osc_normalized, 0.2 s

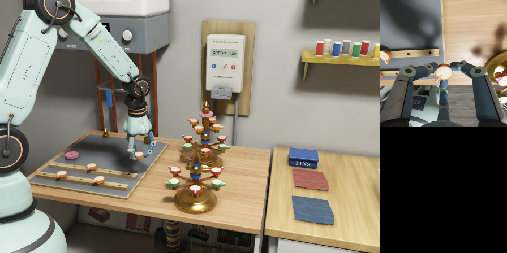R 352 -209 115, 4 4 -100, -55 -83 -5, 29, tips 0 -21 146, 20 11 146, -21 12 146. Base. Camera -695 -660 676, 90 23 -38, 25 -97 0

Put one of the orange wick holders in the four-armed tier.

[-0.069, -0.230, 0.175, -0.006, 0.004, -0.418, 0.80, 0.000, 0.000, 0.000, 0.000, 0.000, 0.000, 0.000, 0.000, 0.000, 0.000, 0.000, 0.000]
